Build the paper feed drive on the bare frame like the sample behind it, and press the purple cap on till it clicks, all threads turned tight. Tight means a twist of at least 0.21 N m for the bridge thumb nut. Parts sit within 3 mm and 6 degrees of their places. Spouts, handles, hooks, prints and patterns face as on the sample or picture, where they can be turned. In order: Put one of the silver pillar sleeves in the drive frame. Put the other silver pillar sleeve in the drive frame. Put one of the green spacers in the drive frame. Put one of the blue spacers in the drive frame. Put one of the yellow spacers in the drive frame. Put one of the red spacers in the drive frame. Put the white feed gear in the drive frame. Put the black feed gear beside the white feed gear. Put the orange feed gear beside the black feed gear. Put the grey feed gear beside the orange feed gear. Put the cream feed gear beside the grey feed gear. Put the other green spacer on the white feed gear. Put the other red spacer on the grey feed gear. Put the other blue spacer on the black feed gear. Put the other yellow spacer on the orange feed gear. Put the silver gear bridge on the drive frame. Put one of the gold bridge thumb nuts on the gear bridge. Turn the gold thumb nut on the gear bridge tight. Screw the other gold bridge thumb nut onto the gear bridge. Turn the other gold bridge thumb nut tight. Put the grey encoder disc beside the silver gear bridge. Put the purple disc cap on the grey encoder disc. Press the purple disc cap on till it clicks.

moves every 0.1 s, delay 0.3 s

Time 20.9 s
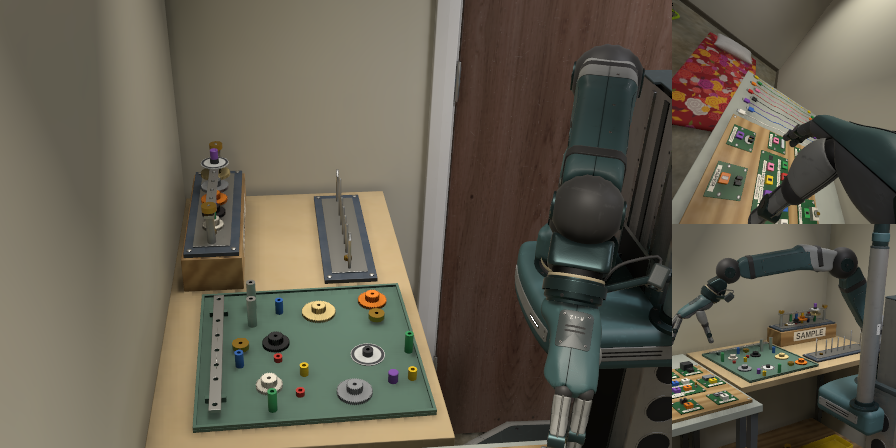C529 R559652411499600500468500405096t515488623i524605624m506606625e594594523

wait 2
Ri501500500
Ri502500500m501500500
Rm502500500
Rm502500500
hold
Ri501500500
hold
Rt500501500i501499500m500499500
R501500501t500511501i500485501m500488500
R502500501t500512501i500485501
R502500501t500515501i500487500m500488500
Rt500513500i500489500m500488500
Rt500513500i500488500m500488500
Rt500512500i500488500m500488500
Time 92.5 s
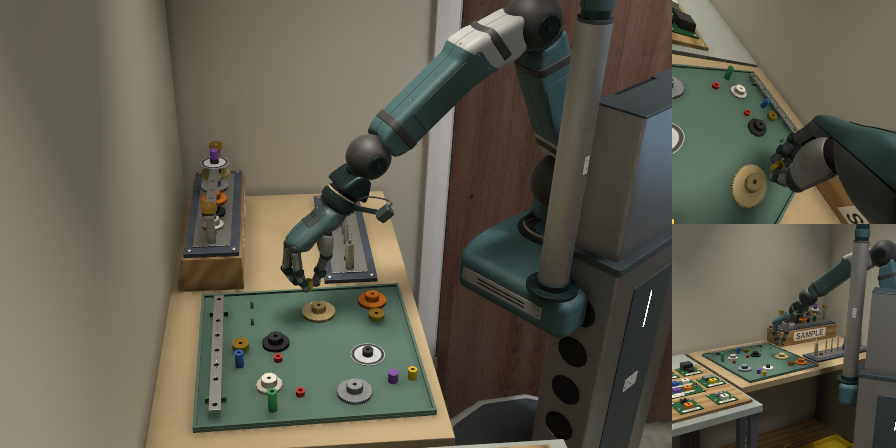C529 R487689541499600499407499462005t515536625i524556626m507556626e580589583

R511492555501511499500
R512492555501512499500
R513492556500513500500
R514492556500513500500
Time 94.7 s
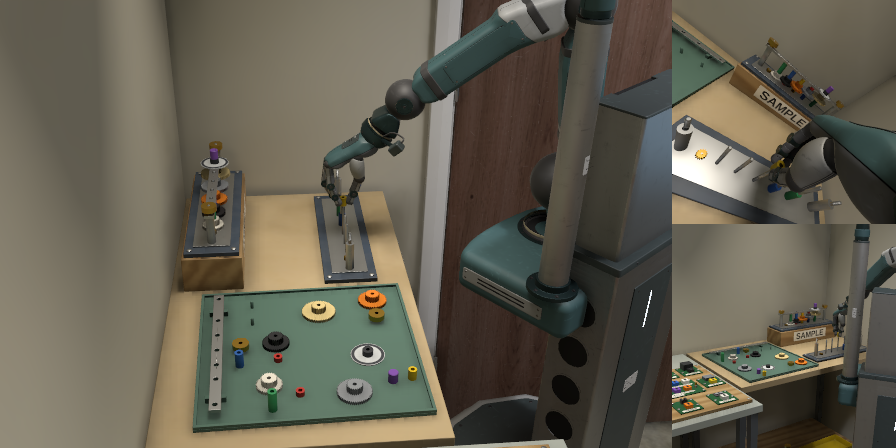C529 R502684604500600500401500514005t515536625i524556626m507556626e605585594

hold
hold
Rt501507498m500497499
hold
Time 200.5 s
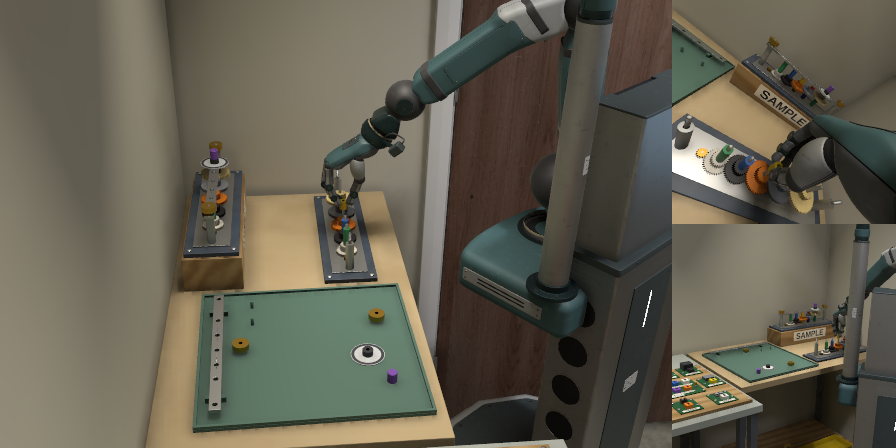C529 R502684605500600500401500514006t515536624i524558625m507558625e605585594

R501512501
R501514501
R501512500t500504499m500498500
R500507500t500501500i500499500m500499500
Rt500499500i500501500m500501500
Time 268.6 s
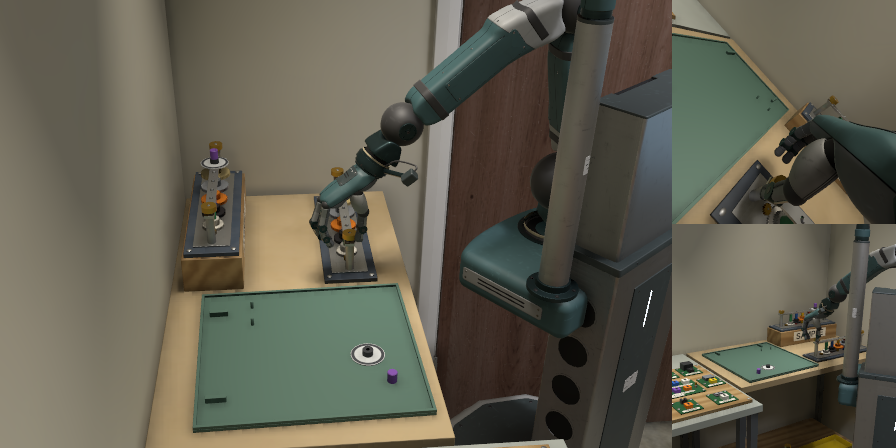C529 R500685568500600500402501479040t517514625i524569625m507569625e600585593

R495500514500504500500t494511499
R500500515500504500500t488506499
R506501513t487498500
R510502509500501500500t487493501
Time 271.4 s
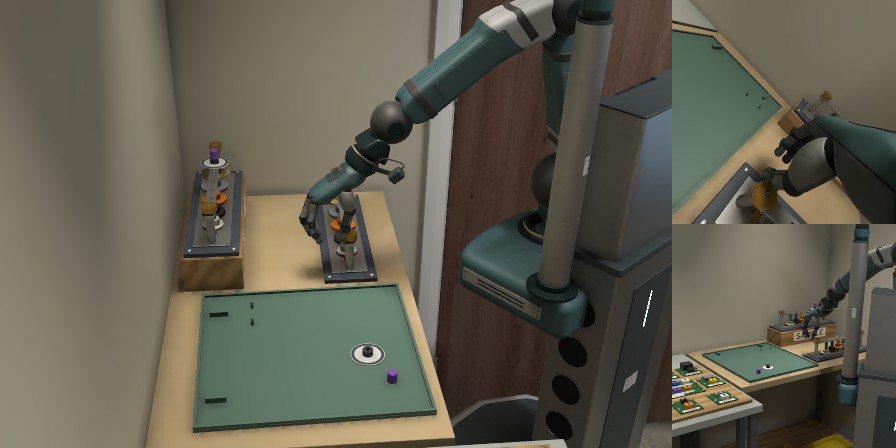C529 R495685572500600500401500484020t521533623i524569625m507569625e597585593

R511500499500499500500t498492501
R510501494500498500500t501491501
R508500490500497500500t504493501
R509499493t507495502
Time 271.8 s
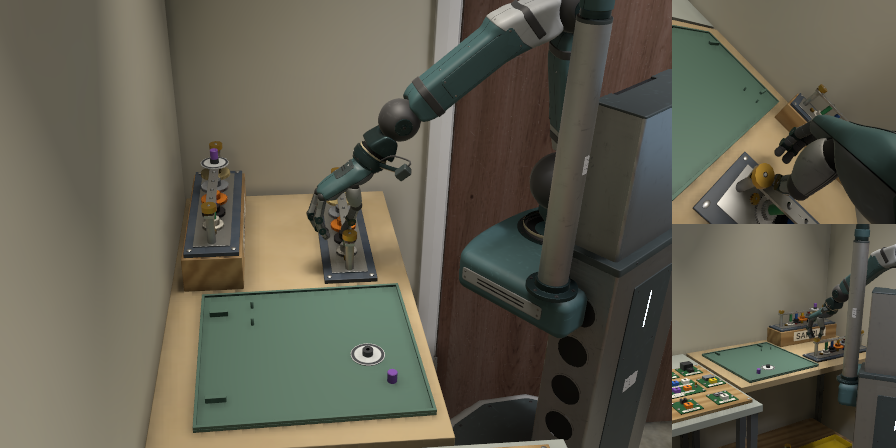C529 R499685575500600500401500486023t508531623i524569625m507569625e600585593

R511499498500499500500t509498502
Rt509500501
R503500500t504502500
Rt501503499
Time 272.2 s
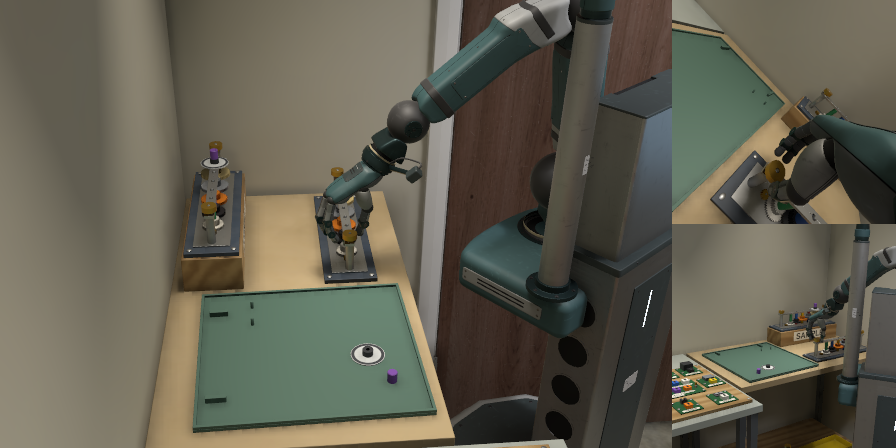C529 R503685573500600500401500483033t510521624i524569625m507569625e603585594

R500500500
R499500499
R494500494500498500500
R489500488500497500500
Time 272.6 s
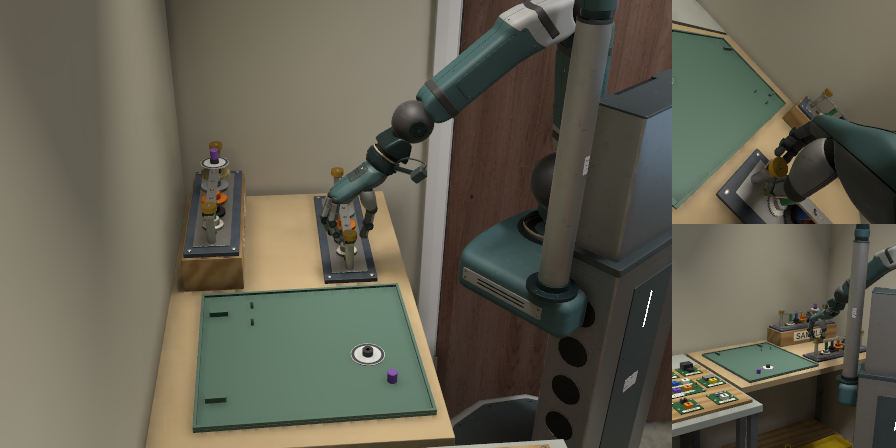C529 R505685573500600500401500483030t516523624i524569625m507569625e605585594

R488501487
R488500490500498500500t501505500
R488500496500499500500
R487500502500501500500t499509499
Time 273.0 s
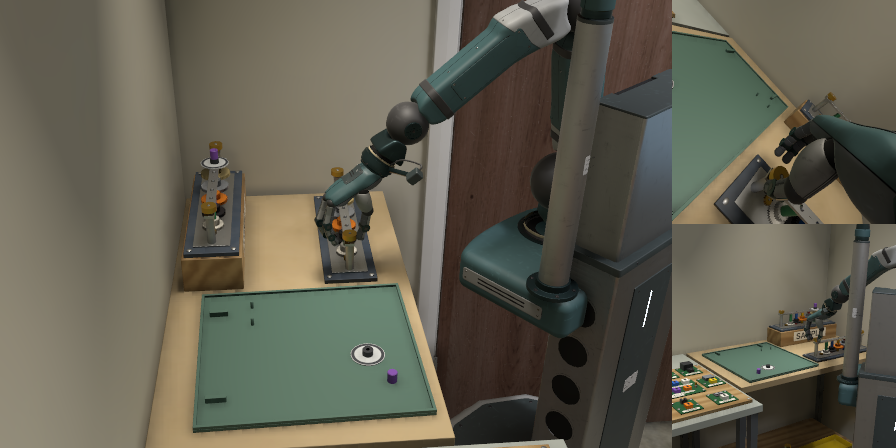C529 R502685569500600500402500480035t515519625i524569625m507569625e603585593

R489500507500503501500t496510499
R492500511500503501500t493509499
R496500514500503500500
R501501516500503500500t488501499
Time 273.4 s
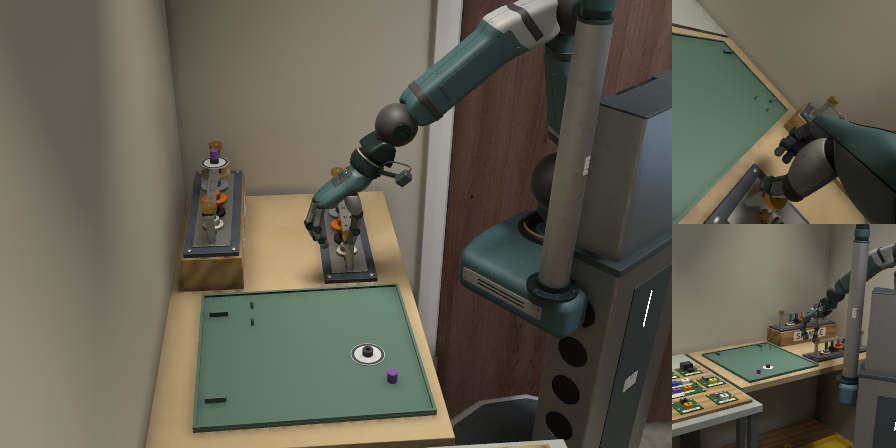C529 R497686568501600500402501480033t522521625i524569625m507569625e598585592

R506501516500503500500t489495500
R510501513500502500500t492492501
R514501508500501500500t495490501
R517500503t502494501
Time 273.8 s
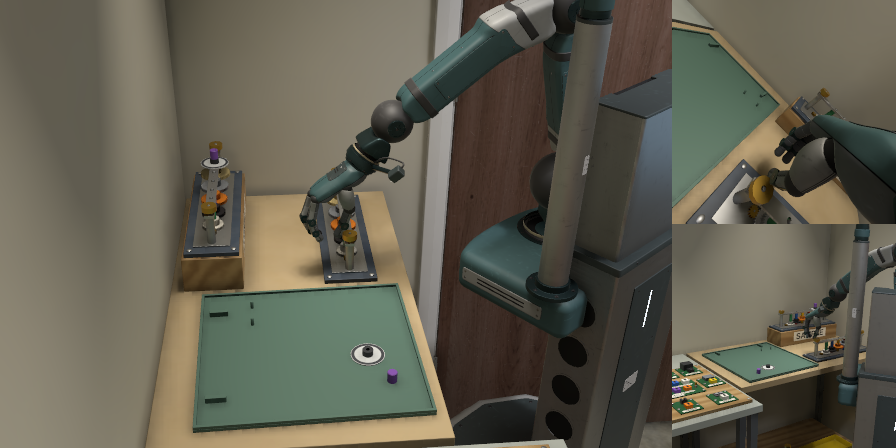C529 R496685574500600500401500486019t516535623i524569625m507569625e597585593

R516500494500497500500t505497501
R513500486500495500500
R507500488
hold
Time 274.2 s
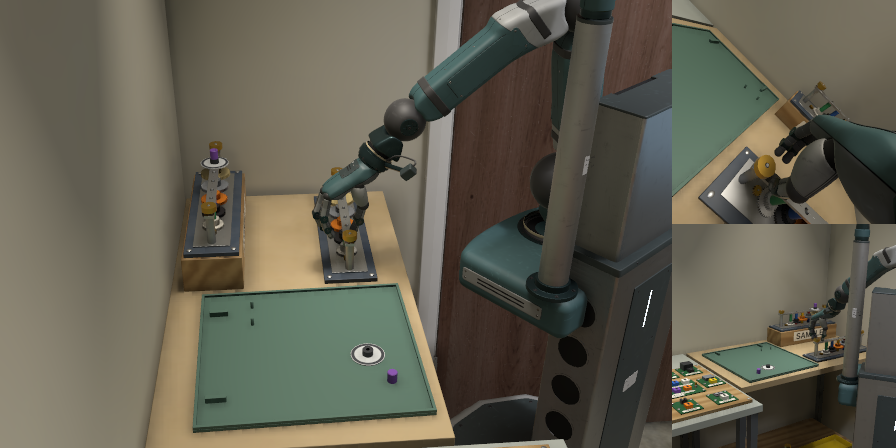C529 R502686576500600500401500487029t511525624i524569625m507569625e602585594

hold
hold
hold
R493500510500503500500
R486500517500505500500
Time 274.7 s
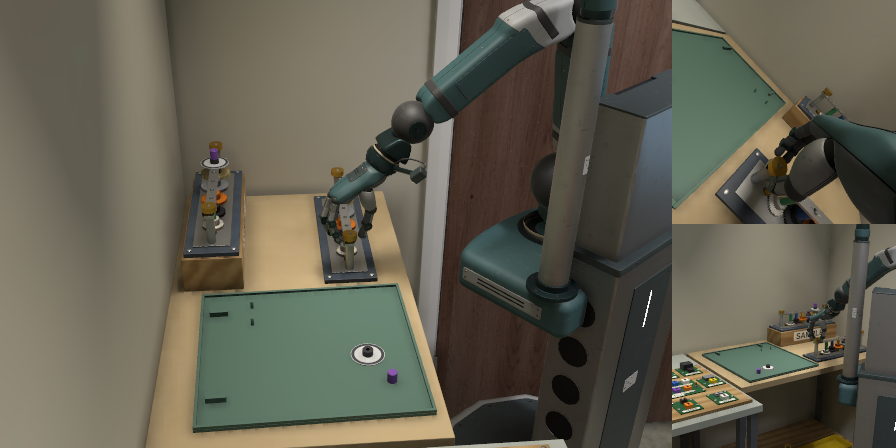C529 R505686573500600500401500483029t515524624i524569625m507569625e605585594

R486500509
R491500496500499500500
R498500491500497500500
R501499490500497500500t503503500
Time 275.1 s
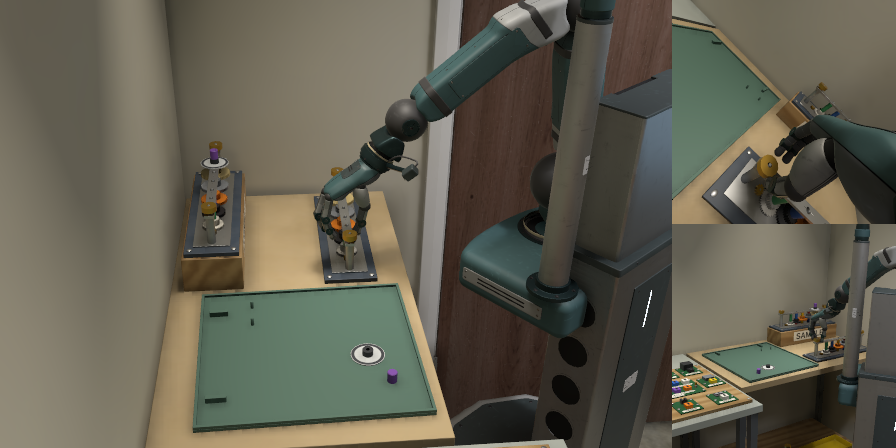C529 R501686577500600500401500487030t515524625i524569625m507569625e603585594

R503500489500497500500t507504500
R502500488500497500500t510505500
R500500488500498500500t513509499
R499500489499498501500t513512499
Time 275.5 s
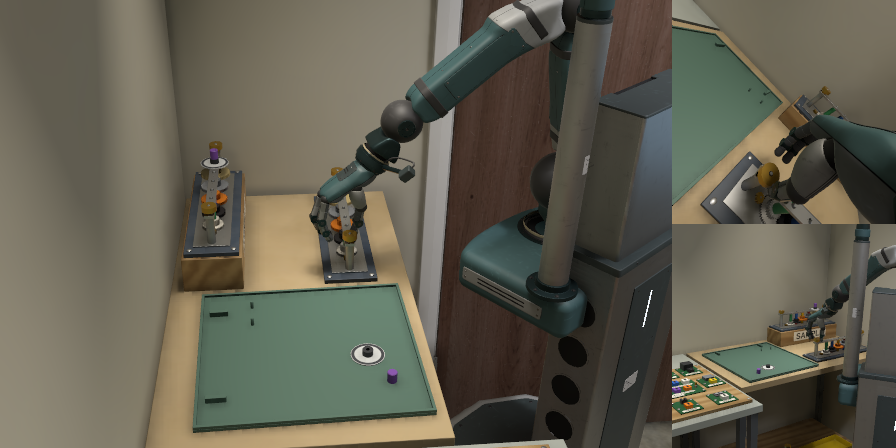C529 R500686573500600500401500484034t507519624i524569625m507569625e601585593

R504499492500498501500t510516498
R510499497t505515497
R511500507500502500500t500509498
R505500515500504500500t496498500
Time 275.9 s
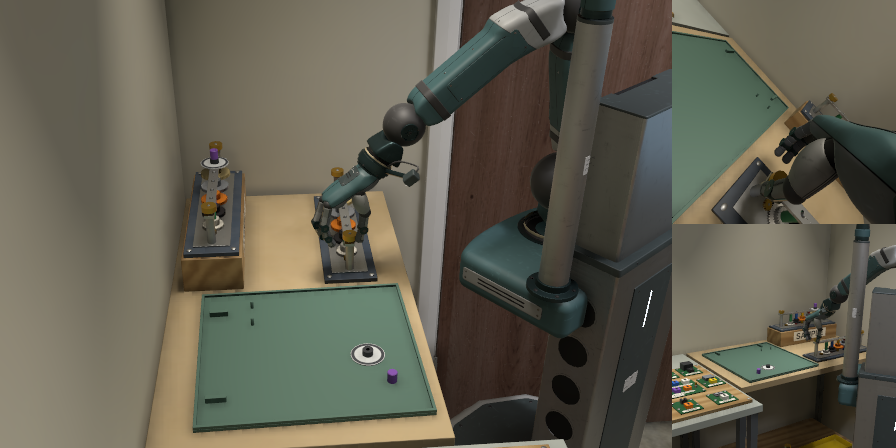C529 R501686569500600500402500480035t519519625i524569625m507569625e601585593

R495500521500506500500t494494502
R487500521500506500500t493494502
R486500510t493498501
R490500497500499500500t496500500
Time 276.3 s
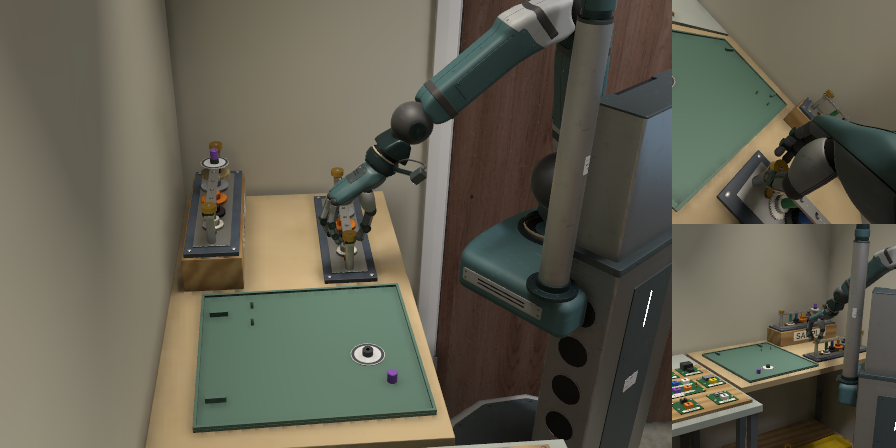C529 R504686572500600500402500482024t521530623i524569625m507569625e605585594

R497500491500497500500
R502500490500497500500t501503499
R503500489500497500500t504504499
R502500488500497500500t508505500
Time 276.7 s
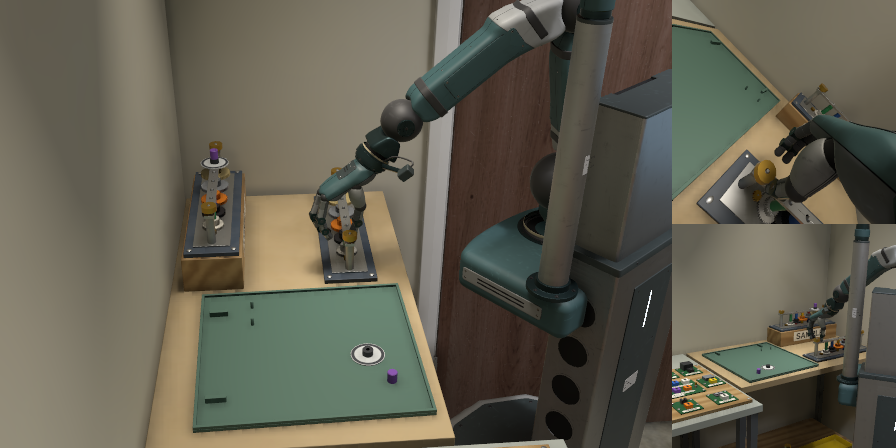C529 R500686575500600500401500486033t511521625i524569625m507569625e601585593

R500499488500498500500t512507500
R500499489499498500500t515511500
R505499492t518515500
R510499496t518518499
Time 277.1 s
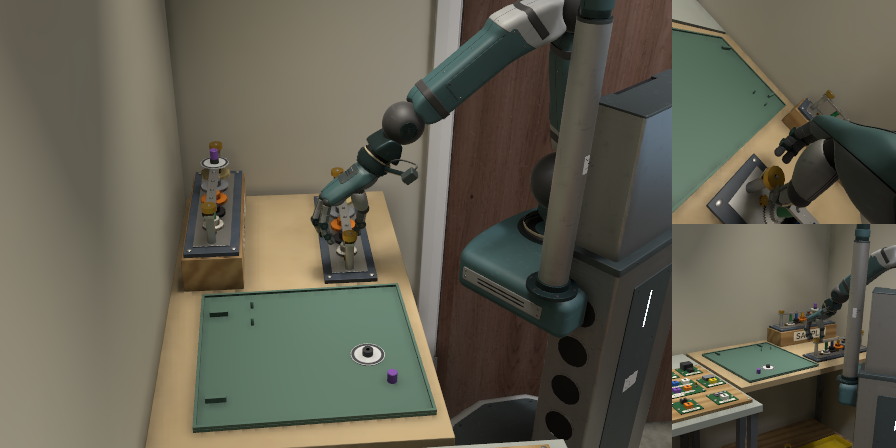C529 R501686571500600501402500481037t504516624i524569625m507569625e601585593

R509500507500501500500t509514498
R506500515500503500500t499502499
R502500511500503500500t494495501
R501500505t492493501
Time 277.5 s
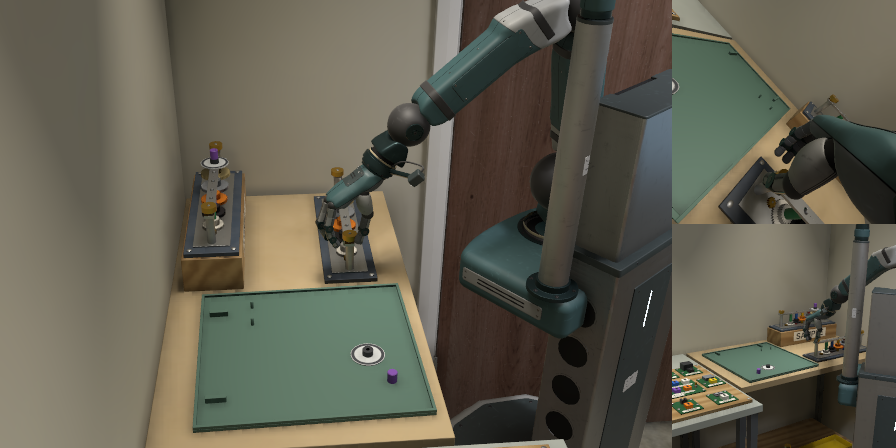C529 R504686569500600500402500480025t521528624i524569625m507569625e603585593

Rt493494501
Rt497498500
R500500500501498500500
R500500499507490502500
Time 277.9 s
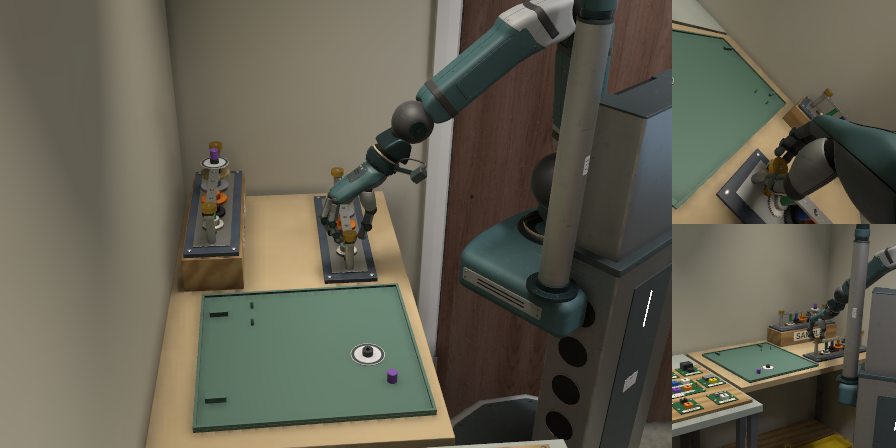C529 R505686573500600500402500483028t516525624i524569625m507569625e605585594

R501500498513480504500
R502500497516475506500
R502500497517475508500
R503501497517475510500
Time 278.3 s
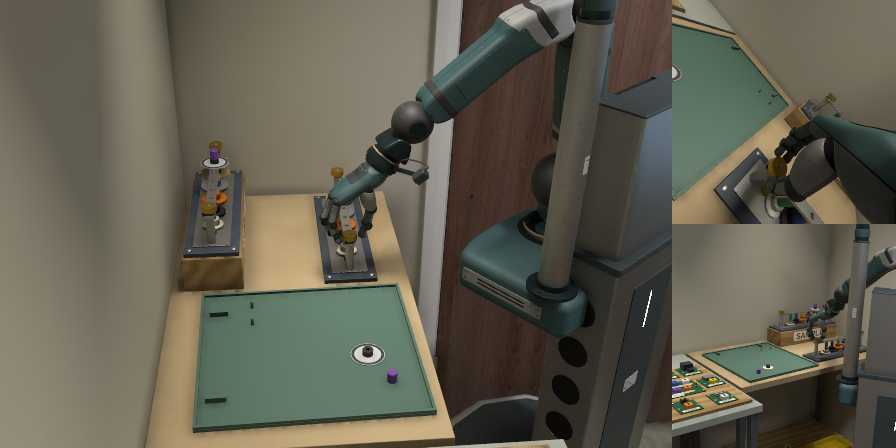C529 R505686573498600507404500473029t515524624i524569625m507569625e605585594

R504501498516476511500t501505500i500496500m500495500
R503501498510485508500
R501500499i500496500m500495500
Rt500501500i500495500m500499500
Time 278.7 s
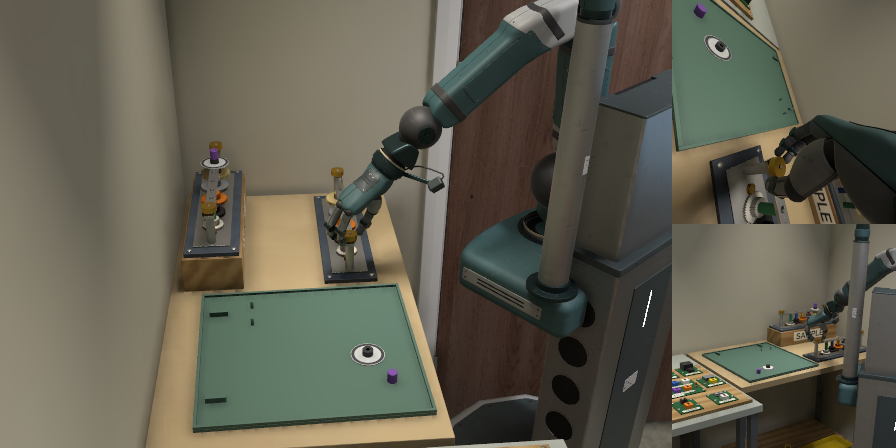C529 R505686572479594527420500439029t515524624i524569625m507569625e607585594

R500500500500500500500t500499500
Rt500505499i499499500m500497499
Rt501516496i498495498m499491497
Rt502521494i498492497m499490496
R500500500499501499500
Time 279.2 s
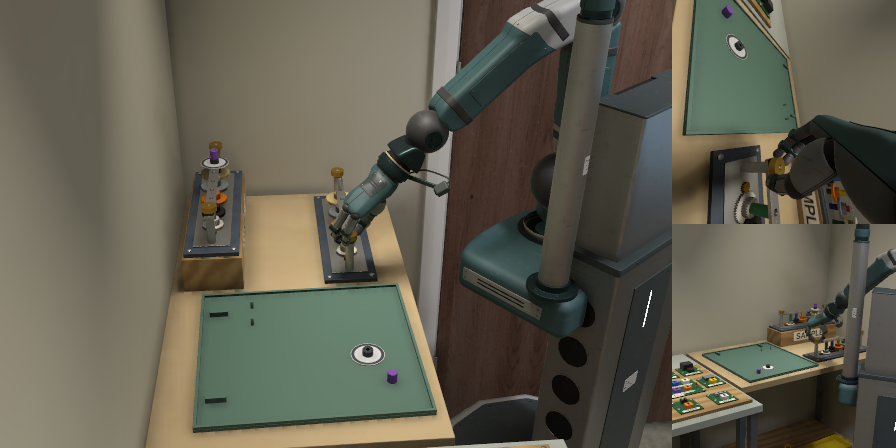C529 R505686572472591531426500433023t515527625i525564626m507565626e608585595

R498499501493510495500t502520494i499491497m500489496
R497499502487519490500
R497499502485523490500t502521493i499490497m500488495
R497499503485522492500t504524491i498490497m499487495
R499499503491514495500t506527490i498490497m498486494
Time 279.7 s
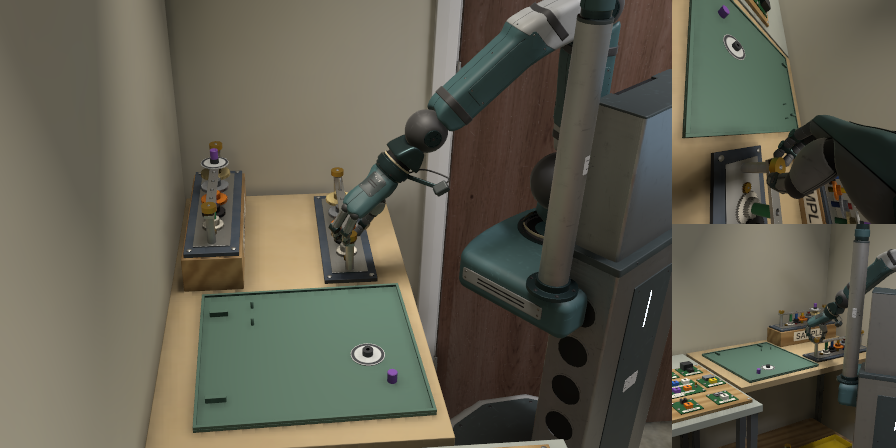C529 R505686572476593528422499437019t515529624i524563625m506564625e608585595

R499500502497506498500
hold
R500499501500500500500
R500499501499502499500
